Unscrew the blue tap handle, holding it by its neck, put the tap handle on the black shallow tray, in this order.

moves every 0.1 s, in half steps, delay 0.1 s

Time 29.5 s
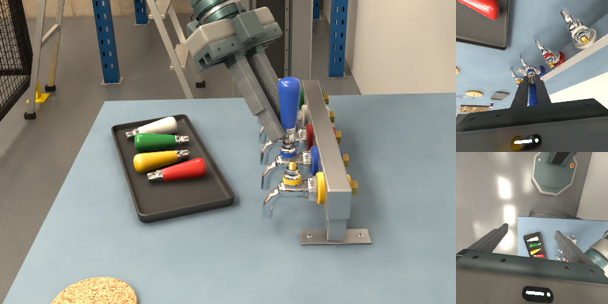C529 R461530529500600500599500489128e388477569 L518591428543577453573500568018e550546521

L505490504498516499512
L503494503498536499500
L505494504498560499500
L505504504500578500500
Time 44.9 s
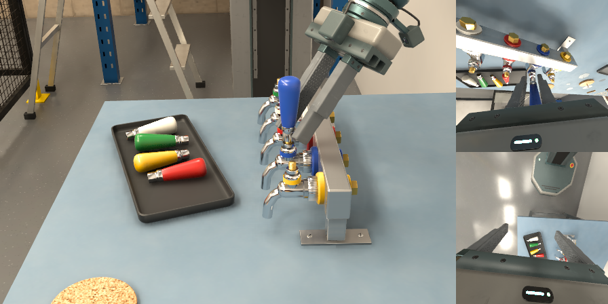C529 R461530529500600500599500489128e388477569 L520591428441577476537500407030e601550517

L499494504499536502500
hold
hold
hold
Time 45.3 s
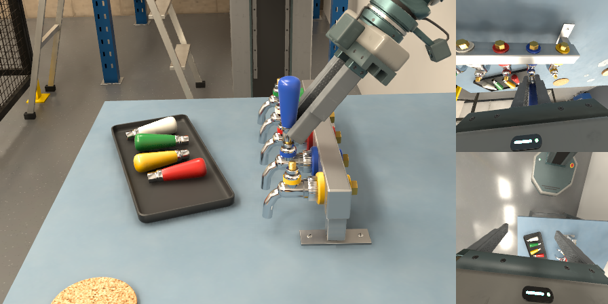C529 R461530529500600500599500489128e388477569 L520591428437576489518500402018e595545515

L501496506498488499500
L499496507498470499500
L499496507498448499500
L499496507499430502500
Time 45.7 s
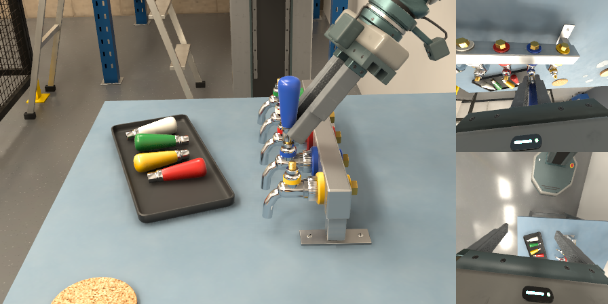C529 R461530529500600500599500489128e388477569 L520591428439577483527500404018e600549517

L499496507499420502500e545550527
L496496507497414503500
L496496507499412504500
L496496507499406504500
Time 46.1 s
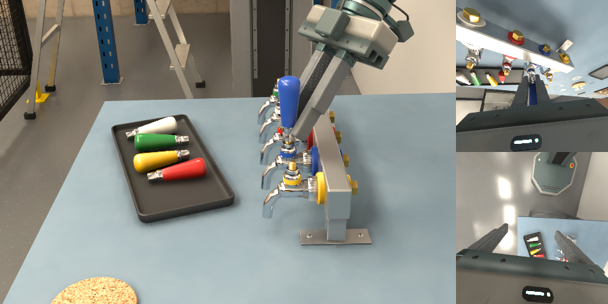C529 R461530529500600500599500489128e388478569 L520591428453577457566498425018e606556521

L496496507499400504500
L498496506499394504500
L496496505499392504500
L496496505499390504500
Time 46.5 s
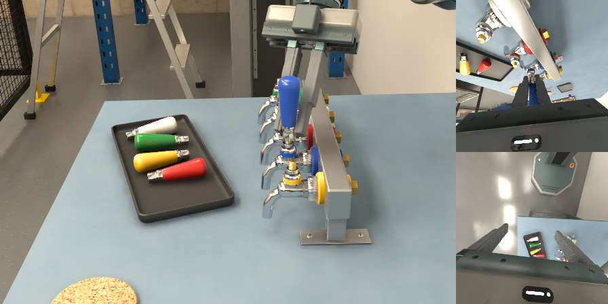C529 R461530529500600500599500489128e388478569 L519591428479577440594498465018e599559521

L497496503499390504500
L499496504496394505500e338466496
L500496503496398505500
L500496503497410503500
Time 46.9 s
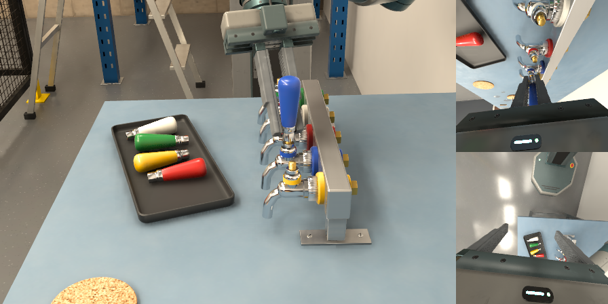C529 R461530529500600500599500489128e388477568 L519590429522577440595499532018e568555519

L500496503497426503500
L502494504496448502500
L502492504
L503490505
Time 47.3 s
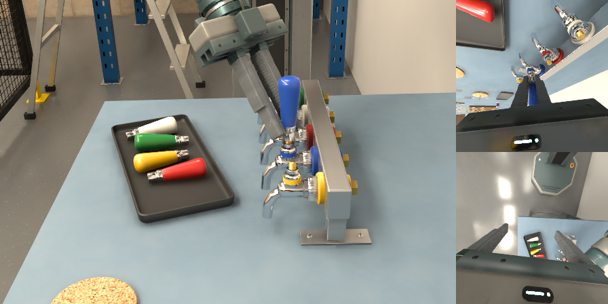C529 R461530529500600500599500489128e388477568 L519590428543577452575499566018e550546521

hold
hold
hold
L502492504497516500512
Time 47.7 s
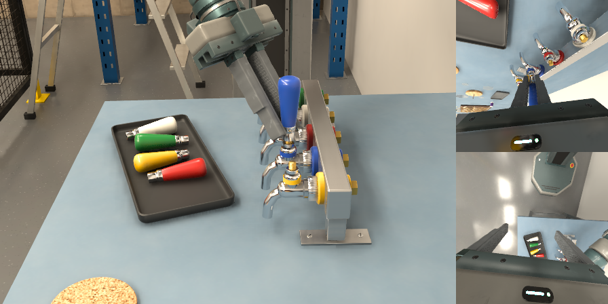C529 R461530529500600500599500489128e388477569 L519590428544577453573499568018e549546521

L502496504497534500500
L502498504497560500500
L506502502499578502500e640562490
L506502502500592500500
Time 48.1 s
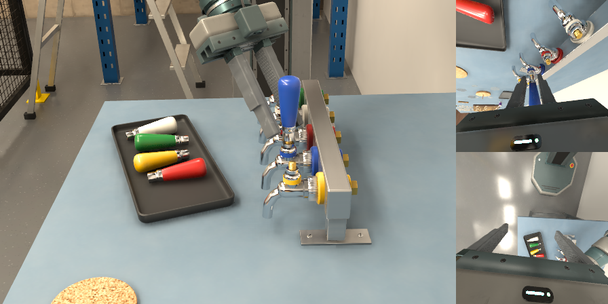C529 R461530530500600500599500489128e388477569 L518590429533576444586500551030e564555520

L506500502500610500500
L505498504500622500500
L503496505500626500500
L503494505499622502500e642490510
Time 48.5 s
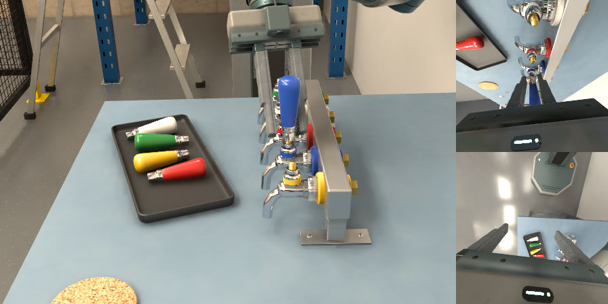C529 R461530529500600500599500489128e388478569 L519591429496577436600499493030e592561520

L503494503499614502500
L503492500497604503500
L503492500499596504500e543458491
L503494500500592503500
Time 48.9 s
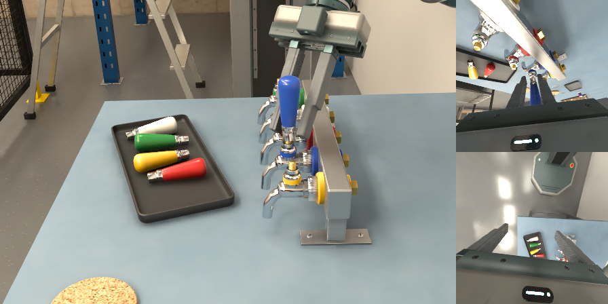C529 R461530529500600500599500489128e388477569 L519591429464577448581499441030e604558521

L504492498499588502500
L501492498499588502500
L500492500497574503500
L500494503497558503477
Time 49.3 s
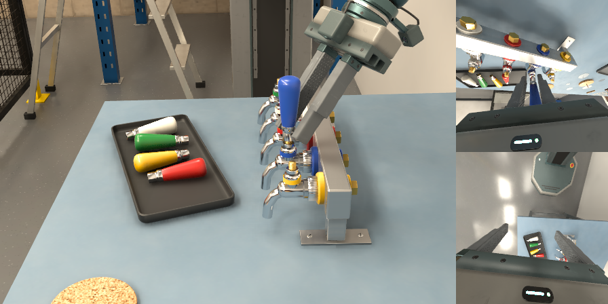C529 R461530529500600500599500489128e388477568 L520591428443578473543500409030e604551518

L499496504499536502500
hold
L499494507
hold
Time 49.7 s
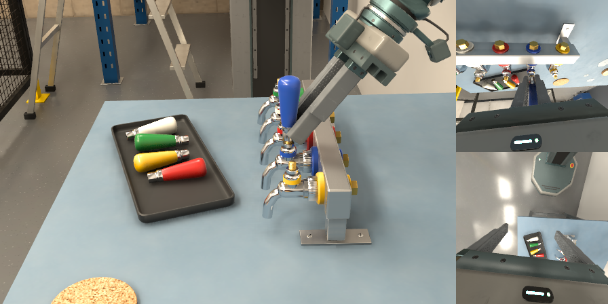C529 R461530529500600500599500489128e388477569 L520591428437576488518500402018e595545515

L501494506500488500500
L501494506500470500500
L499496507500448500500
L499496507499430502500
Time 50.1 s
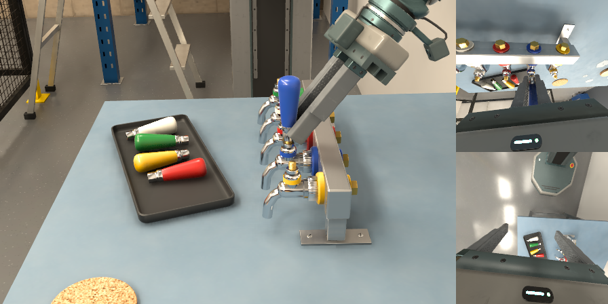C529 R461530529500600500599500489128e387477569 L520591428439577483527500404018e601548517

L499494507499420502500e549546525
L498494509499416504500
L498494509499414504500
L496494507499410504500
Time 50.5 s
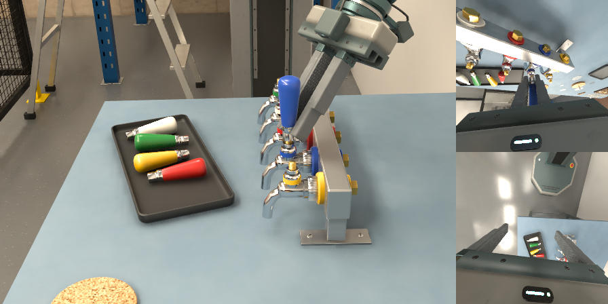C529 R461530529500600500599500489128e388478569 L520591428453577457566499425018e607555520

L496494507499404504500
L496494507499400504500
L498494506499396504500
L498494506499392504500
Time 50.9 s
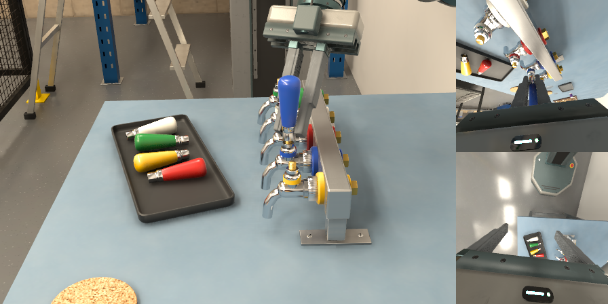C529 R461530529500600500599500489128e388478569 L519591428482577438595498470018e596559520

L498494506499390504500
L499494504499392504500e333468495
L499494504497396503500
L499494504497408503500
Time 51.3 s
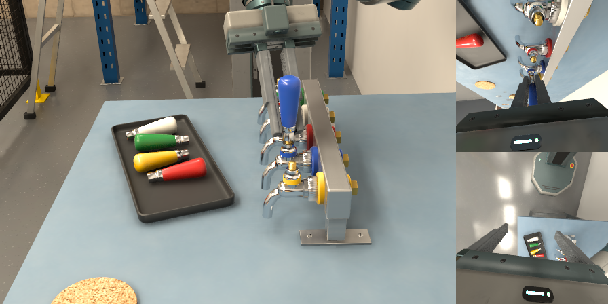C529 R461530529500600500599500489128e388478569 L519591428515577438597499523018e577557519

L499494504497424503500
L501494506496444502500
L502490507497468500500
L502488507
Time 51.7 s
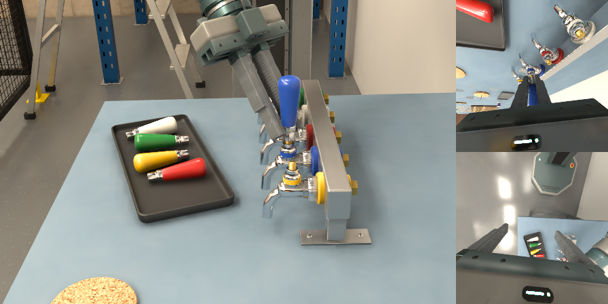C529 R461530529500600500599500489128e388477568 L519591428542577452575500566018e551546521

hold
hold
hold
L501490506497514500512
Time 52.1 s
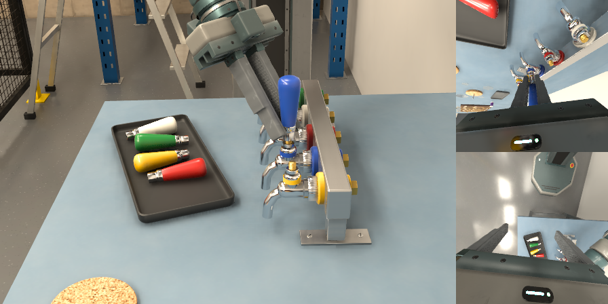C529 R461530529500600500599500489128e388477569 L519591428544577453573500568018e550546521

L501494506497534500500
L503496505499560502500e612554486
L509504502500578500500
L509502502501594498500
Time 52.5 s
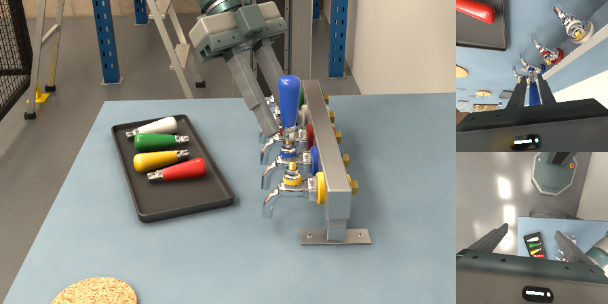C529 R461530530500600500599500489128e388477569 L518590429533576444586501552030e565553519

L506502502501610498500
L505498504500622500500e677526508
L503496505500626500500
L503494505499622502500
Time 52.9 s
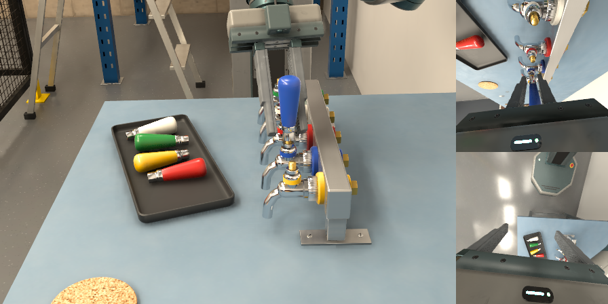C529 R461530529500600500599500489128e388478569 L519591429496577436600499494030e593559520

L505496504499612502500
L503496503499602502500e575466500
L503494500499596502500
L504492498499590502500
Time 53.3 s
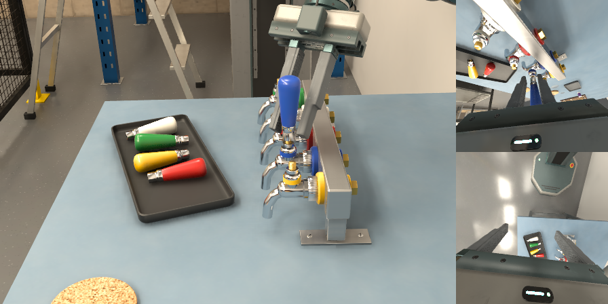C529 R461530529500600500599500489128e388478569 L519591429464577448582499442030e605556521

L504492498500588503500
L504492498499586504500
L502494501499576504500
L499494502497560503477
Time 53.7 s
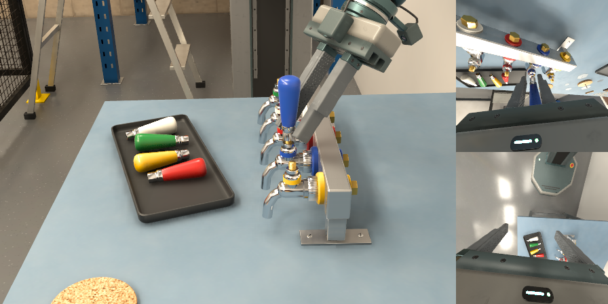C529 R461530529500600500599500489128e388478568 L520591428441577476539500408030e602548517

L499496504499540502500
hold
hold
hold
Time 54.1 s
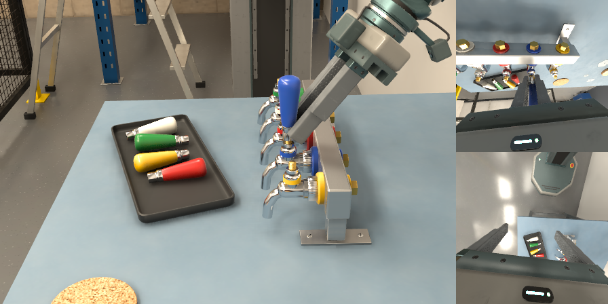C529 R461530529500600500599500489128e388478569 L520591428436576489518500402018e596544515

L499494507498490499500
L499494507498472499500
L499496507498452499500
L496496507499436502500e554554526
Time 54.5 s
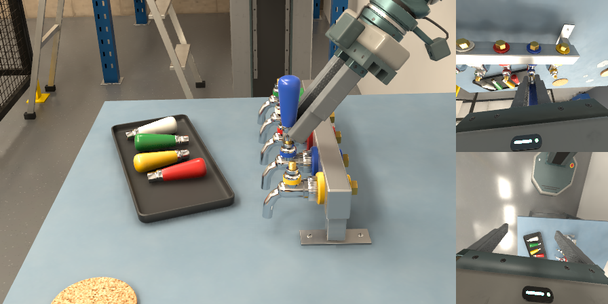C529 R461530529500600500599500489128e388478569 L520591428438577486523500403018e598546516

L496496507497424503500e540564530
L496494507497418503500e520558526
L496494507499414504500
L496494507499408504500
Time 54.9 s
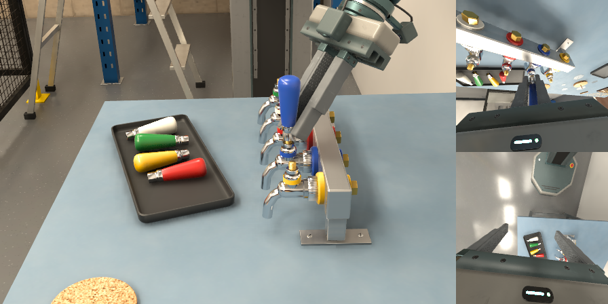C529 R461530529500600500599500489128e388478569 L520590428449577462559499419018e606555520

L495496506499402504500
L496494505499396504500
L496494505499392504500
L496494505499390504500
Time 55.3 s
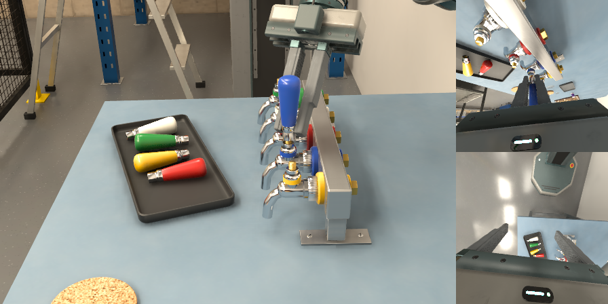C529 R461530529500600500599500489128e388477568 L519590429481577439595498468018e595560521

L497494503499390504500
L497494503497392503500e338468496
L499496502497396503500
L500496503496406502500
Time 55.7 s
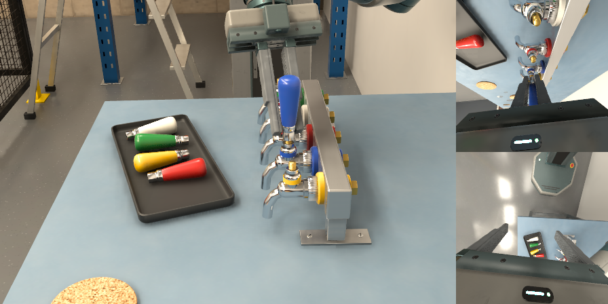C529 R461530529500600500599500489128e388477568 L519590429514577438598499521018e576559520

L500494503496422502500
L502494504496442502500
L502490504496466502500
L503488505
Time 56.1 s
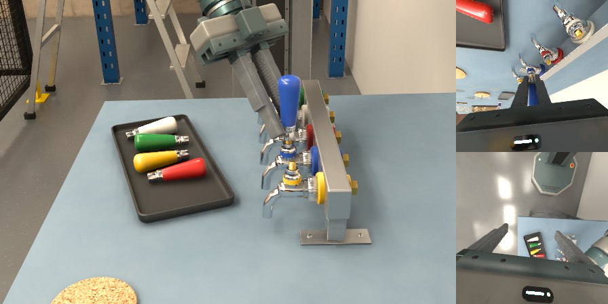C529 R461530529500600500599500489128e388477568 L519590428542577452576499565018e550547521

hold
L503488505497496500500
hold
hold
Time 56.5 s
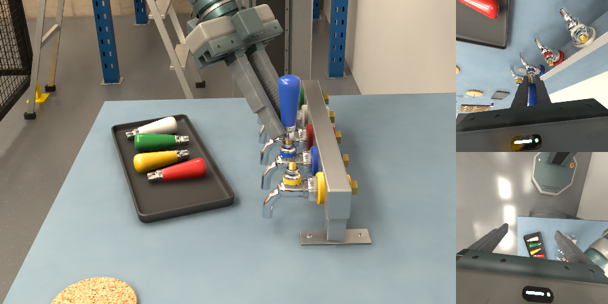C529 R461530529500600500599500489128e388477568 L519590428544577453573500568018e549546521

hold
L502492504497516500512
L502494504497536500500
L505498504497560500500e613560489
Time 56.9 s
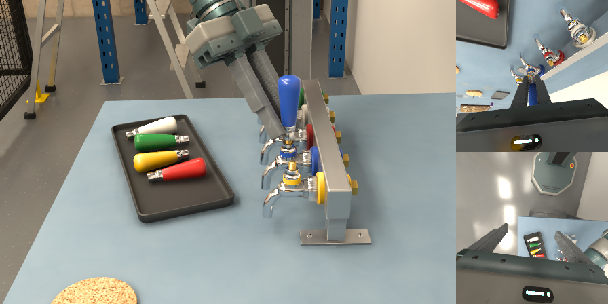C529 R461530529500600500599500489128e388477569 L518590429543577453574500567030e550547521

L507502501498578499500
L507500501498592499500
L506500502500610500500
L503498505500622500500e675530507
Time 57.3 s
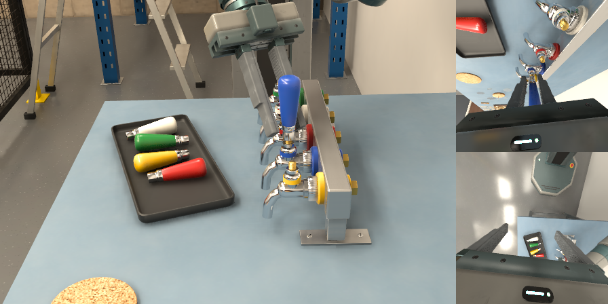C529 R461530529500600500599500489128e388477568 L519590429518576438596500527030e577559520

L505496504500626500500
L503496505499622502500
L503494503499614502500
L502492501499604502500
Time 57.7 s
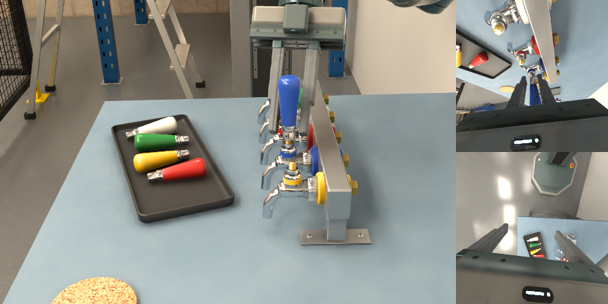C529 R461530529500600500599500489128e388478569 L519591429480577440595499468030e597560521

L503492500497596503500e546454488
L504492498497592503500
L505492497499590502500
L505490497499586502500
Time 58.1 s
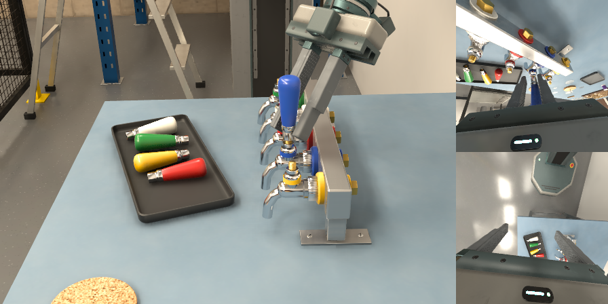C529 R461530529500600500599500489128e388478568 L519591429449577463558499419030e606553519

L500492500500574503500
L499494504500558503478
L499494504499536502500
L501494506
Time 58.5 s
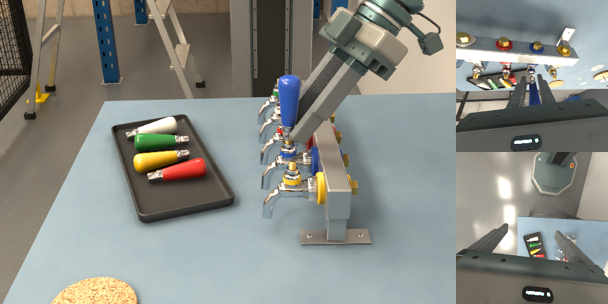C529 R461530529500600500599500489128e388478568 L520590428437577486522500403018e596545515

L499494507497508500500
L501494506497502500500
L501494506497488500500
L501496506498470499500
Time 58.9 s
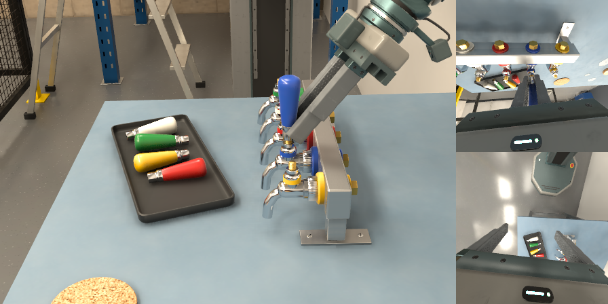C529 R461530529500600500599500489128e388478569 L520590428437577489518500402018e596545515

L499496507498448499500
L499496507499430502500e558552527
L499494507497420503500
L498494509499416504500
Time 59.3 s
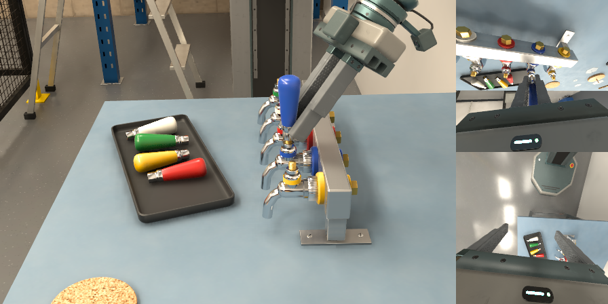C529 R461530529500600500599500489128e387478569 L520590428442577474541499409018e603550518

L498494509499414504500
L496494507499408504500
L496494507499400504500
L496494507499394504500
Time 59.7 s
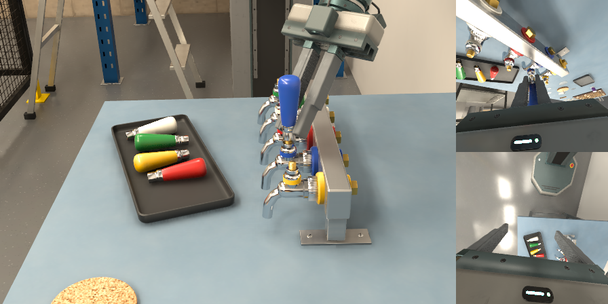C529 R461530529500600500599500489128e388478569 L520590428466577446583498444018e603557521

L498494506499392504500
L496494505499392504500
L498494506498390506500
L499494504496392505500
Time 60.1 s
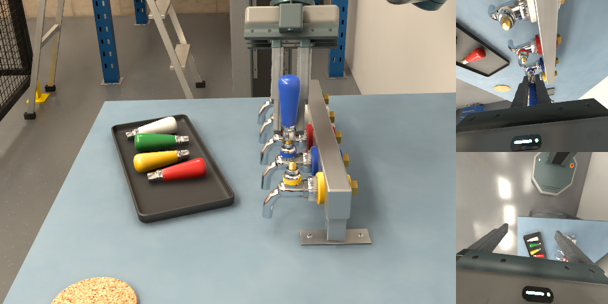C529 R461530529500600500599500489128e388478568 L519590428497577436600498494018e589559519

L499494504496396505500
L499494504497408503500
L499494504496424502500
L501494506496448502500
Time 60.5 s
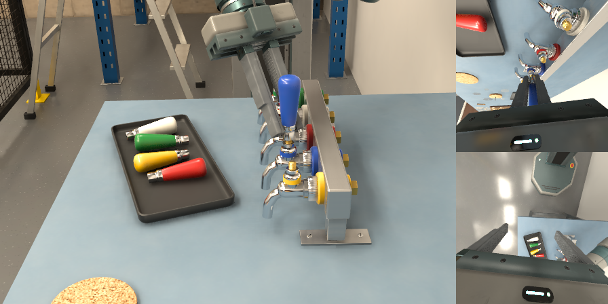C529 R461530529500600500599500489128e388478568 L519590428535577447584499554018e556550520

L501490506496470502500
L502488507
hold
hold
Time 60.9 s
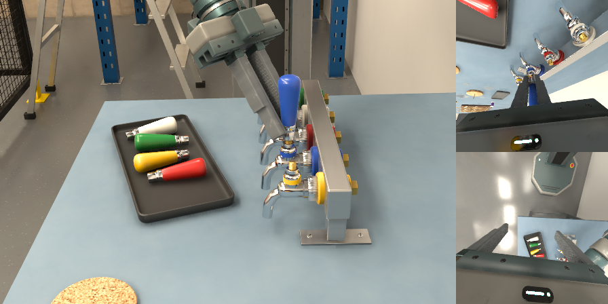C529 R461530529500600500599500489128e388477568 L519590428544577453573500568018e550546521

L502488507497498500500
hold
hold
L501490506497516500512e529512493
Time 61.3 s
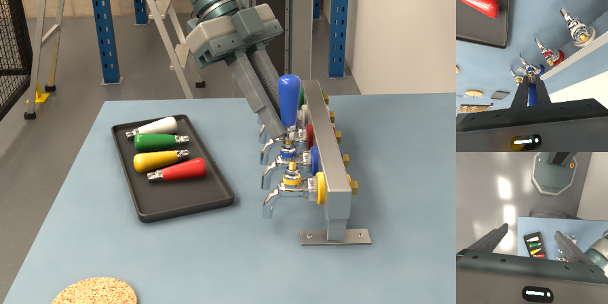C529 R461530529500600500599500489128e388477569 L519590428544577453573500568018e550546521

L501494506497534500500
L503496503497560500500
L506504499498578499500
L506502499498592499500
